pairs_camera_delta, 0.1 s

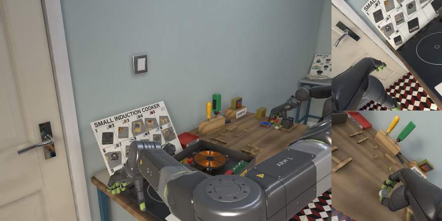R 619 80 1367, 1 95 32, -75 -20 62, 15, tips 15 29 124, 24 59 125, 6 59 125, -10 43 56, -22 42 51. L -106 266 755, 1 95 32, 66 23 -71, 96, tips 15 12 123, 21 -106 124, 4 -106 125, -13 -107 122, -28 -104 102. Base. Camera 627, -2 -95 -32

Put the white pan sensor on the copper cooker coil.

R: position x=-48 y=+9 z=-26 rotation rx=-0.2 ry=+0.0 rz=+0.0 grip=-15 thumb thumb_x=+1 thumb_y=+8 thumb_z=-2 index index_x=-1 index_y=-5 index_z=-2 middle middle_x=-1 middle_y=-3 middle_z=-1 ring ring_x=+0 ring_y=+0 ring_z=+0 little little_x=+0 little_y=+0 little_z=+0 | L: position x=+0 y=+0 z=+0 | base forward=+0 left=+0 turn_left=+0.0
